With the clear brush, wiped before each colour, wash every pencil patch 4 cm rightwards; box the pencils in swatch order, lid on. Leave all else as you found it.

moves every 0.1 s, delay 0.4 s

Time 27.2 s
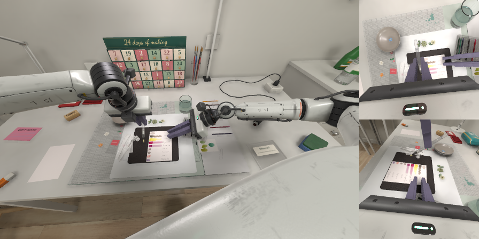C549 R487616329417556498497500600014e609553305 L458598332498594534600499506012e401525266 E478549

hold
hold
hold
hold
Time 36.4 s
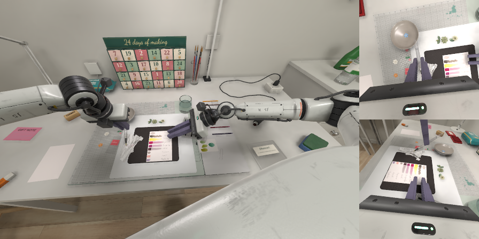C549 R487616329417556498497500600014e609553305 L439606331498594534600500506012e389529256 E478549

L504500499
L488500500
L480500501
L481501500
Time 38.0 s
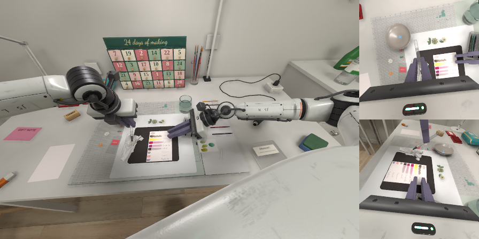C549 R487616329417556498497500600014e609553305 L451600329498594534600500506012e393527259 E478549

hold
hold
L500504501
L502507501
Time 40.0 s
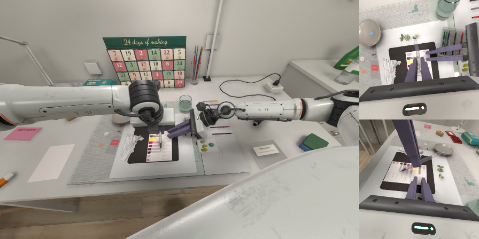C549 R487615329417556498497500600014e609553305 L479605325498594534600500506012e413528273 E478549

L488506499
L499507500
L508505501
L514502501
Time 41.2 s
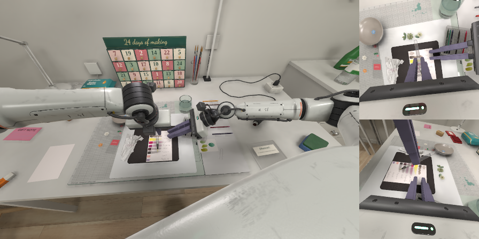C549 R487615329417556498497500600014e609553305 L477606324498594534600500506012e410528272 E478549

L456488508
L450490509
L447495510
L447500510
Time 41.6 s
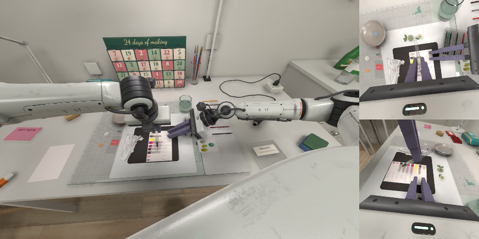C549 R487615329417556498497500600014e609553305 L474602325498594534600500506012e410527271 E478549

L453504508
L462506507
L478505504
hold
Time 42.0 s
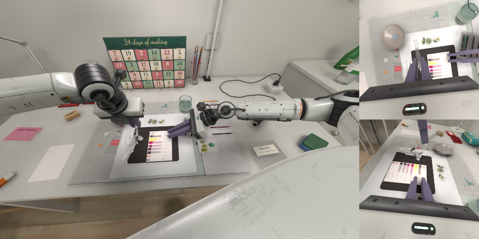C549 R487615329417556498497500600014e609553305 L452598329498594534600500506012e396525262 E478549

L500500501
hold
L500502500
L498512500
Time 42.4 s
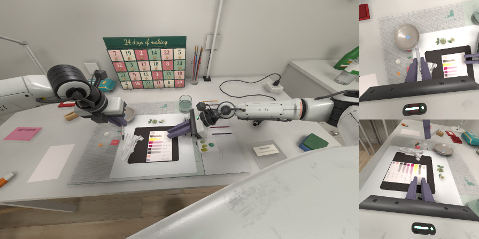C549 R487615329417556498497500600014e609553305 L439600331498594534600500506012e388528255 E478549

L498521500
L503516500
L512506500
L518500500e509495509
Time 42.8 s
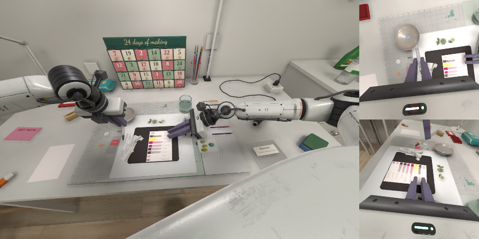C549 R487615329417556498497500600014e609553305 L439601332498594534600500506012e388528255 E478549

L517499500
L503499501
L487500500
L480501500
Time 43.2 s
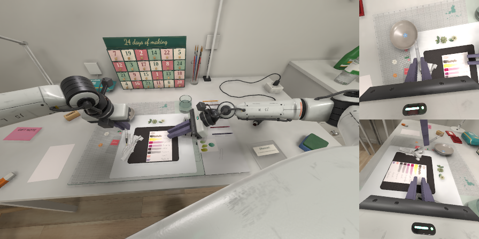C549 R487615329417556498497500600014e609553305 L442606331498594534600500506012e389531256 E478549

L482501500
L496500500
L512500500
L521500500
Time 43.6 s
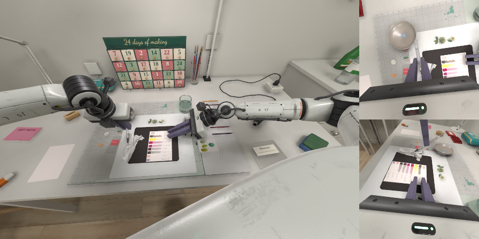C549 R487615329417556498497500600014e609553305 L441606332498594534600500506012e390529257 E478549

L518500500
L503500500
L488500501
L480500501
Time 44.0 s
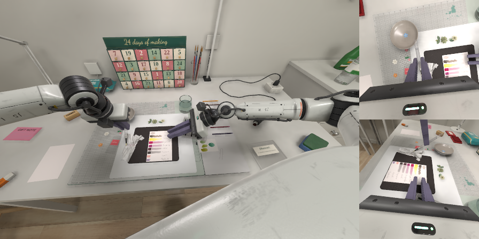C549 R487615329417556498497500600014e609553305 L441606331498594534600500506012e389530256 E478549

L482500500
L496500500
L512500500
L521500500
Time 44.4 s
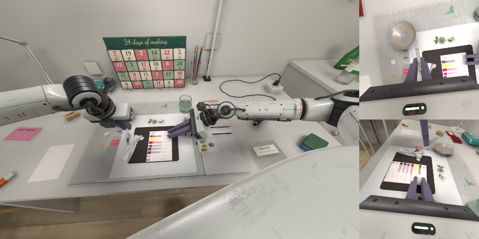C549 R487615329417556498497500600014e609553305 L441606332498594534600500506012e390530257 E478549

L520499500
L511489500
L504479499
L511483493
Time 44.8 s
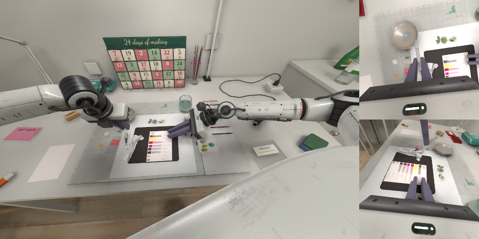C549 R487615329417556498497500600014e609553305 L441606332498594534600500506012e389530256 E478549

L523493486
L532501481
L535505479
L534510480
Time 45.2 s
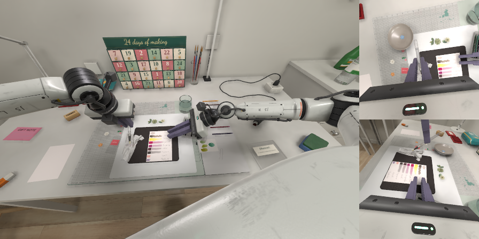C549 R487615329417556498497500600014e609553305 L446600331498594534600500506012e392528258 E478549

L528512483
L516508490
hold
hold
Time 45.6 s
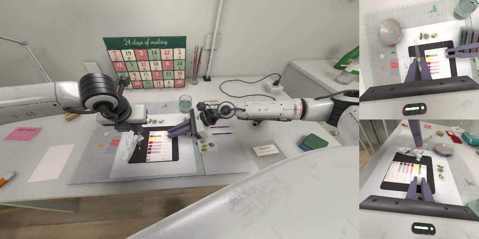C549 R487615329417556498497500600014e609553305 L460601323498594534600500506012e396526262 E478549

L500500500
hold
L501504501
L502507501
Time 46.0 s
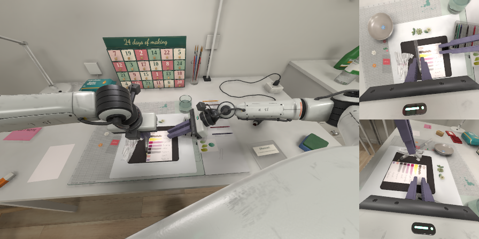C549 R487615329417556498497500600014e609553305 L466604319498594534600500506012e400527265 E478549

L507506502
L510502503
L500500503
L489500502
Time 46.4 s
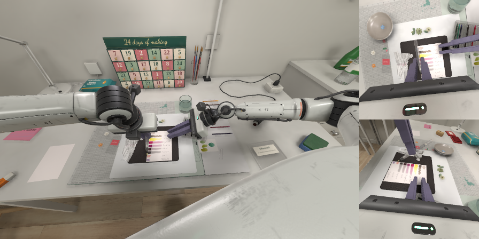C549 R487615329417556498497500600014e609553305 L466605319498594534600500506012e400528265 E478549

L496500501
L513500501
L523500501
L525501501
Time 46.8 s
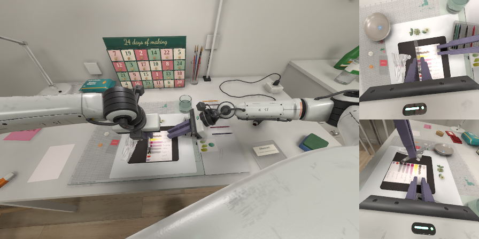C549 R487615329417556498497500600014e609553304 L468606320498594534600500506012e402529267 E478549

L525500502
L523499502
L512496500
L499493498
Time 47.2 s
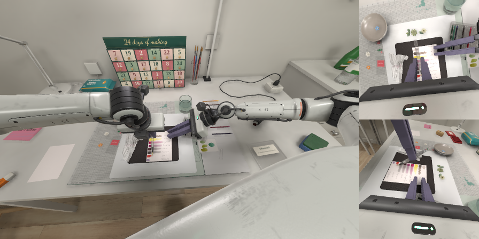C549 R487615329417556498497500600014e609553305 L472606321498594534600500506012e404529269 E478549

L481493497
L468497496e471494483
L466501497
L473504498
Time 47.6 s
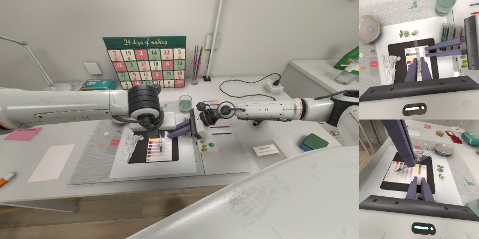C549 R487615329417556498497500600014e609553305 L480605321498594534600500506012e412529273 E478549

L487506499
L499506500
L509504500
L515502501
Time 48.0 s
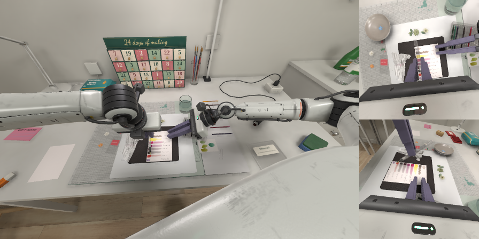C549 R487616329417556498497500600014e609553305 L468604319498594534600500506012e402527267 E478549

L520500502
L524500502
L525500502
L522500502
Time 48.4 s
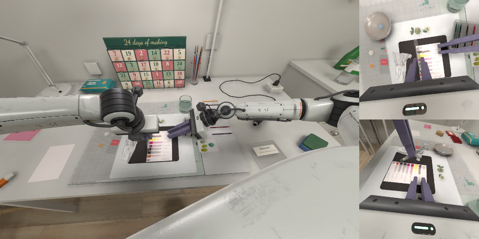C549 R487616329417556498497500600014e609553305 L468606319498594534600500506012e401528266 E478549

L512496501
L499491501
L485488503
L475489507
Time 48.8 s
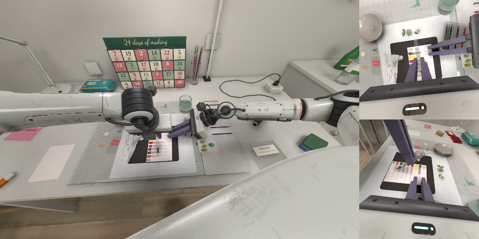C549 R487616329417556498497500600014e609553305 L478606320498594534600500506012e409529271 E478549

L466490510
L461490511
L457492512
L456496513
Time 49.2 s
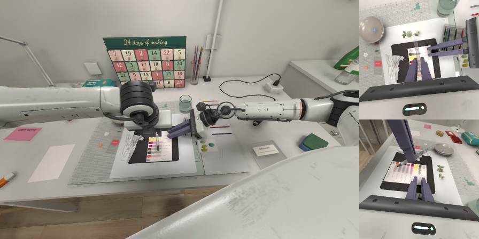C549 R487616329417556498497500600014e609554305 L476602321498594534600500506012e409527271 E478549

L457500513
L459503512
L464504510
L471505508
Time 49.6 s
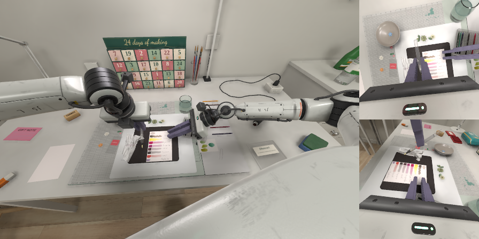C549 R487616329417556498497500600014e609554305 L461599325498594534600500506012e398526264 E478549

L483504505
L494502502
hold
hold
